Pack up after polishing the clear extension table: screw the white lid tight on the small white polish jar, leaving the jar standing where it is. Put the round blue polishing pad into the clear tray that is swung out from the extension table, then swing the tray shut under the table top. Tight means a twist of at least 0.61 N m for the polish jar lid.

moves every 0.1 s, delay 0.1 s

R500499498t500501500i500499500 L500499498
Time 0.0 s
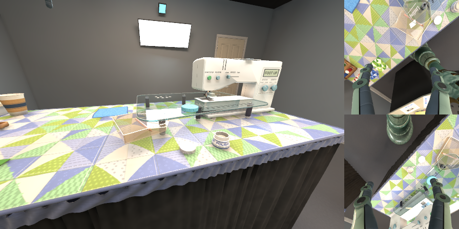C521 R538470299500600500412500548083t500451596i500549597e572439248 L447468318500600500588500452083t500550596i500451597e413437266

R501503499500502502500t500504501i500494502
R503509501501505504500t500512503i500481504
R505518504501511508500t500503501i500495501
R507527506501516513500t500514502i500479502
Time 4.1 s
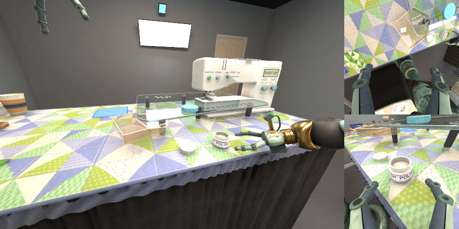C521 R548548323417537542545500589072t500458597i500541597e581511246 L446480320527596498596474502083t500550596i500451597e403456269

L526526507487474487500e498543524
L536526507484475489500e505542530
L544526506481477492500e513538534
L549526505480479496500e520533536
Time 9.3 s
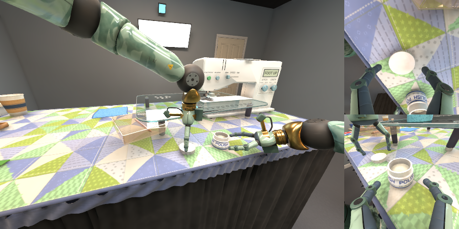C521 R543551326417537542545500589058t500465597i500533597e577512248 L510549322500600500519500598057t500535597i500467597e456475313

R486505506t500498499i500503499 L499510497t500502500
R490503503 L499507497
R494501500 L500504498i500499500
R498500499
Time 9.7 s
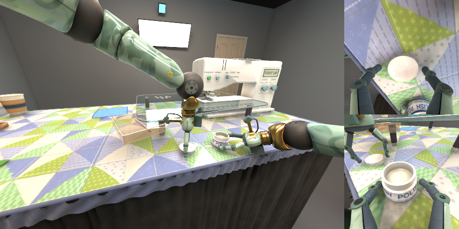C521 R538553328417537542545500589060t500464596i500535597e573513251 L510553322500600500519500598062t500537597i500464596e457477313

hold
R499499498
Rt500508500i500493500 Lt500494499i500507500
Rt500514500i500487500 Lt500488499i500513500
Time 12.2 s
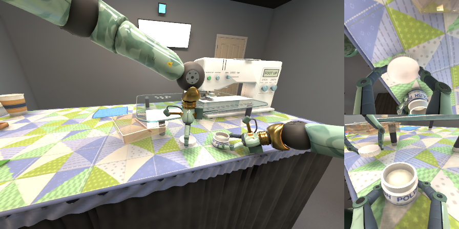C521 R538553328417537542545500589040t500472596i500523596e573513251 L510547322500600500519500598040t500528596i500477596e455474313

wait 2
L504495499500496500500
L509491500500490500500
R500500498 L517487502500484500500
L523484504500477500500
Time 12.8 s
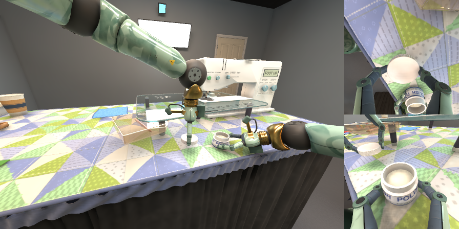C521 R538553328417537542545500589040t500472596i500523596e573514251 L513545322500600500508500600040t500528596i500477596e458473313

R500501498 L529484505500471500500e529494500
L533486505500467500500
L534491506501466500500
L532497505501467500500
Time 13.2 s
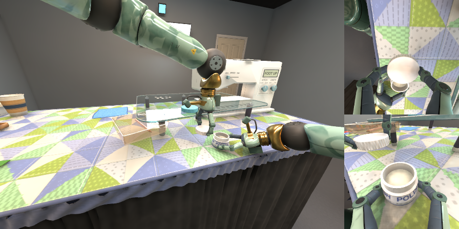C519 R538547332417537542546500589040t500472596i500523596e571508254 L526533329500600500464500593040t500528596i500477596e470465317

L526503504500473500500
L520506503500479499500
L512506502500487499500
L506505500500494500500
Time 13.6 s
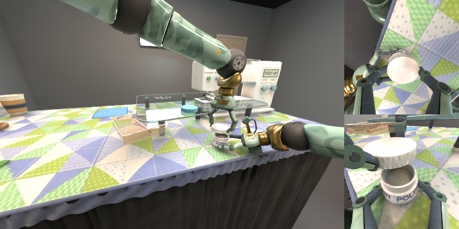C519 R538547332417537542546500589040t500472596i500523596e571508254 L536535331500600500432500573040t500528596i500477596e480469315

hold
L500501499
L499500499500500500500
hold
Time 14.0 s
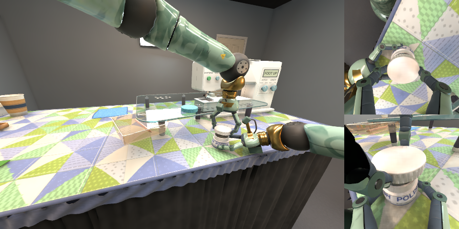C519 R538547332417537542546500589040t500472596i500523596e571508254 L537536331500600500430500571040t500528596i500477596e481469315

hold
L499501498
L499503498
L499505498
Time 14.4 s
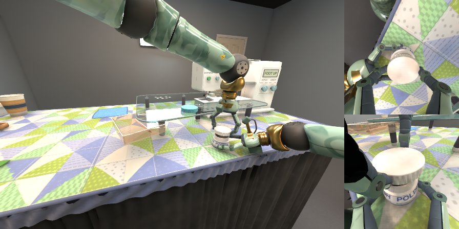C519 R538547332417537542546500589040t500472596i500523596e571508254 L537537331500600500430500571040t500528596i500477596e481470315

L499506498
L499505498
L499504499
Ri500453458 L499504499
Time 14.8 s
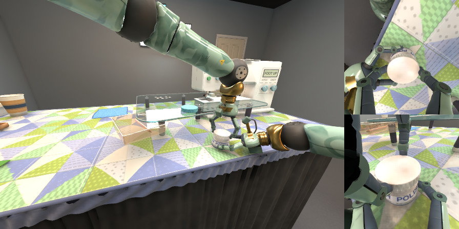C519 R538547332417537542546500589040t500472596i500523596e571508254 L537540331500600500430500571040t500528596i500477596e481471315

L499503499500502500500
L499501499500514500500
L499501499500528500500
L499501499500534500500
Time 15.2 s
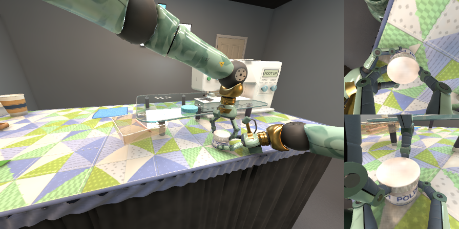C519 R538547332417537543546500589040t500472596i500523596e571508254 L537540331500600500446500584040t500528596i500477596e481472315

L499501498500535500500
L499501498500535500500
L499501499500535500500i500547458
L499501499500536500500
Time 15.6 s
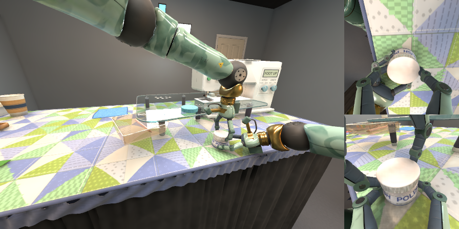C519 R538547332417537542546500589040t500472596i500523596e571508254 L537540331500600500496500600040t500528596i500477595e480473315

L499501498500536500500
L499501498500535500500
L499501498500535500500
L500501498500536500500
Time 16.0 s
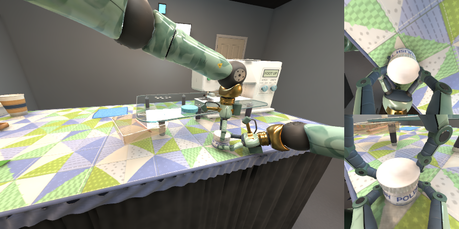C519 R538547332417537542546500589040t500472596i500523596e571508254 L536540331500600500547500588040t500528596i500477595e479474315

L500501498500536500500
L499501498500535500500
L499501498500535500500
L499501498500536501500e502499499
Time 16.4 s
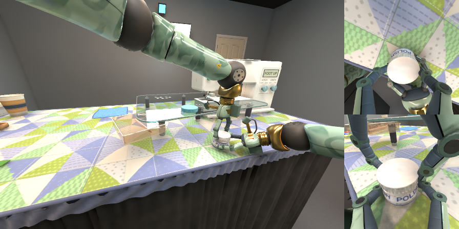C519 R538547332417537542546500589040t500472596i500523596e571508254 L536540331501600500585499553040t500528596i500477595e479475315

L499501498500536501500
L500501498500536500500i500547459
L499501498500535500500
L499501498500535500500
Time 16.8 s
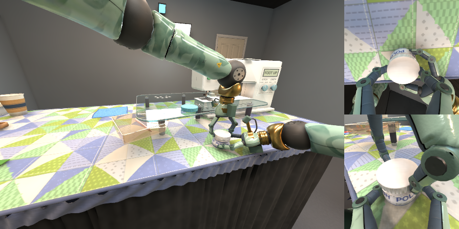C521 R538552329417537542545500589040t500471596i500523595e573513251 L537546328500600501600500503040t500528595i500478595e479480312

L499501498500536500500
Ri500453460 L499501498500536501500
L499501498500535501500
L499501498500535500500
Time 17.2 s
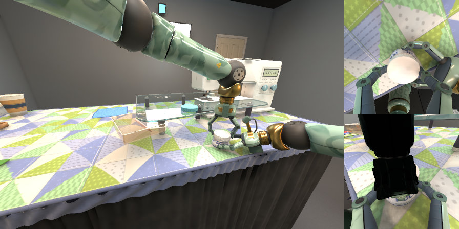C521 R538553328417537542545500589040t500471596i500522595e573513251 L537546328500600500588500452040t500528595i500477595e479481312

L499501498500536500500
L499501498500536501500
L499501498500535501500
L499501498500535500500
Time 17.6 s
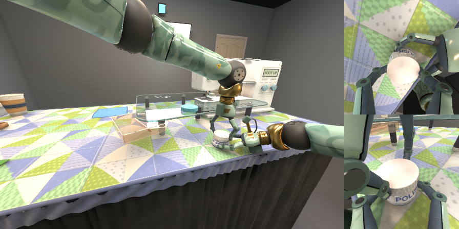C521 R538553328417537542545500589040t500471596i500522595e573514251 L537546328500600500551500414040t500528595i500477595e479482312

L498501499500536500500
L498501499500536501500
L498501499500533501500
L498501499500520500500
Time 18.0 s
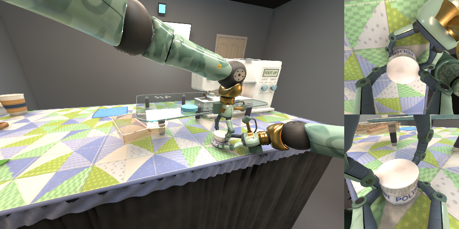C521 R538553329417537542545500589040t500471596i500522595e573514251 L537546328500600500507500400040t500527595i500477595e479482312

L498501499500507500500
hold
hold
L498501499500501500500t500475492i500535484
L498500499t500501500i500507499
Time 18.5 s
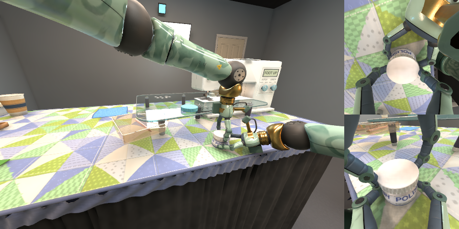C521 R538553329417537542545500589040t500471596i500522595e572514251 L537546328500600500495500400040t500527595i500477595e479483312

L498499498t500503500i500498500
L499498498500497501500t500504500i500497500
L499497498500481500500t500508500i500490500
L499498498500464500500t500506501i500490501e501496499
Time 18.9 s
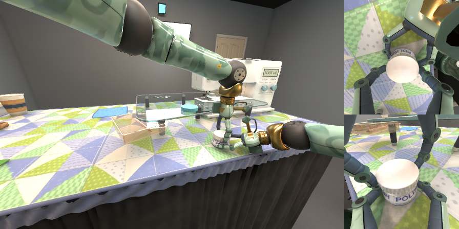C521 R538553329417537542545500589040t500471596i500522595e573513251 L537546328500600500501500400047t500531595i500473596e479482312

L499499498500456500500t500503501
L499499499500455500500i500497501
L499499499500455500500
L499499499500458500500t500491500i500506500
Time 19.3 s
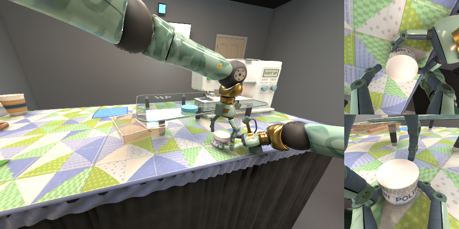C521 R538553329417537542545500589040t500471596i500522595e572514251 L537546328500600500562500421061t500536596i500464597e480481312

L499499498500475500500t500487500i500511500
Li500511500
Lt500503500i500508500
Lt500494500i500514498
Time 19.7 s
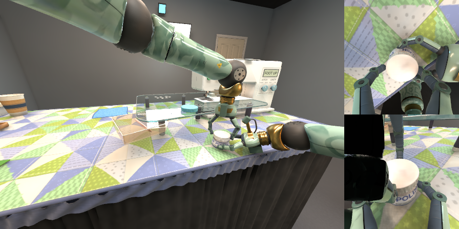C521 R538553329417537542545500589040t500471596i500522595e572514251 L537546328500600500583500444045t500528596i500472597e479481312

L499499499500501500500t500475493i500536485
Lt500460480i500547464
L500499499500501500500t500460477i500547461
Lt500458472i500547455
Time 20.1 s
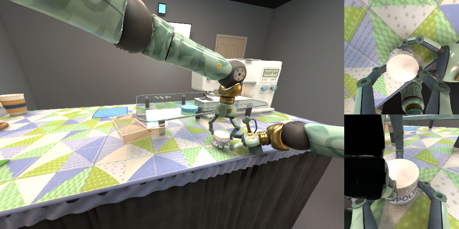C521 R538553329417537542545500589040t500471596i500522595e572514251 L537546328500600500582500443040t500527596i500476597e479481312

L499498499501501499500t500458473
hold
L500501499500502500500
L500502499500503500500
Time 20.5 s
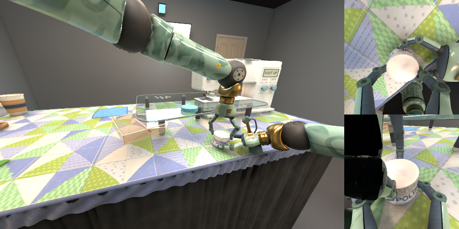C521 R538553329417537542545500589040t500471596i500523595e572514251 L537546328500600500581500441040t500527596i500476596e479481312

L500502499500508500500
L500502499500513500500i500547457
L500501499500515500500
L499501499500516500500
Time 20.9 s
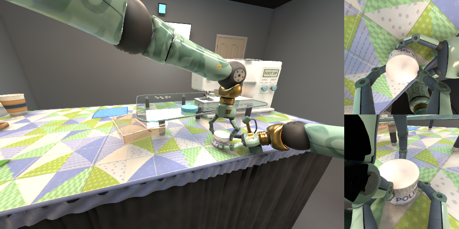C521 R538553329417537542545500589040t500471596i500523595e572514251 L537546328500600500570500429040t500526596i500476595e479482312

L499501499500516500500
L500501499500516501500
L500501499500516501500
L499501499500516500500
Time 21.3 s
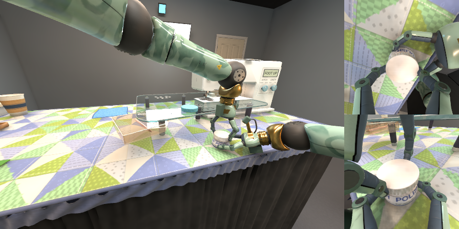C521 R538553329417537542545500589040t500471596i500523595e572514251 L537546328500600500554500416040t500526596i500476595e480482312

L499501499501516500500
L499501499501517500500
Rt500543472i500453462 L499501498500517500500
L499501498500516500500
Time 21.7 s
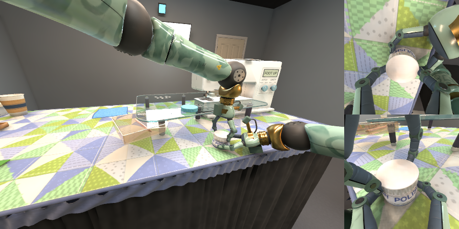C521 R538553329418537543546500589040t500471596i500522595e573514251 L537546328501600500531500405040t500526596i500476595e479482312

L499501499500511501500
Ri500453464
hold
Li500548459
L499501498500503500500
L499501498500509500500
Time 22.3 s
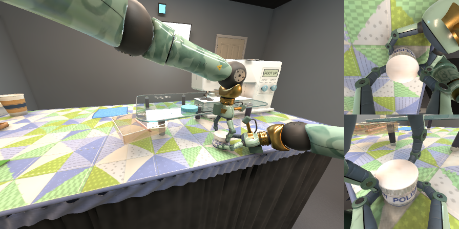C521 R538553329418537543547500588040t500471596i500522594e573514251 L537546328500600500523500403040t500527596i500476595e479483312

L499501499500515500500
L499501499501512500500
hold
L499501499500503500500
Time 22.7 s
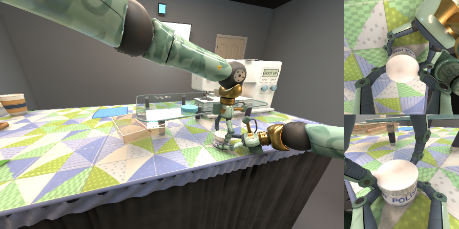C521 R538553329418537544547500588040t500471596i500522594e573514251 L537546328500600500512500401040t500527596i500476595e479483312

Ri500453465
L499501499500501500500
L499501499500493500500
L499501498500483500500e504499500
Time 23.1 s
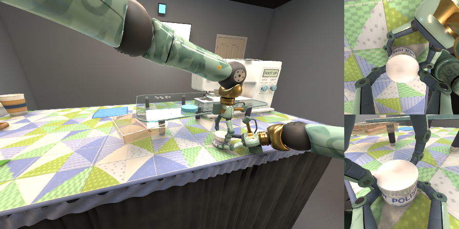C521 R538553329418537544547500588040t500471596i500522594e573514251 L537546328500600500512500401040t500527596i500476595e479483312

L498501498500479500500
R499499497t500537482i500459478 L498500499500480500500t500465484i500544473
Rt500515498i500482496 L499500499500487500500t500487497i500522494
Rt500498500i500499499 Lt500501500i500499500
